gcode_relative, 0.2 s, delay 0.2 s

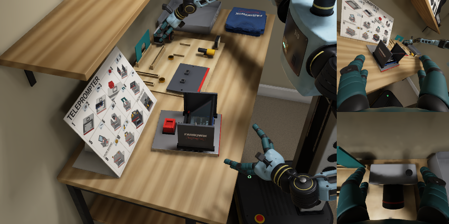R 545 -638 71, 62 -24 -75, -37 -93 0, 112, tips 19 -65 131, 19 65 131, -19 65 131, -19 -65 131. L 313 291 215, 48 -85 -20, -68 -51 53, 112, tips 19 66 131, 19 -66 131, -19 -66 131, -19 66 131. Base. Camera 521 958 1024, 1 -72 -69, -100 3 -5

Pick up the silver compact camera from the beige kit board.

T1 G91 G1 X0.7 Y0.0 Z-1.4 A0.0 B0.0 C0.0 S111.4
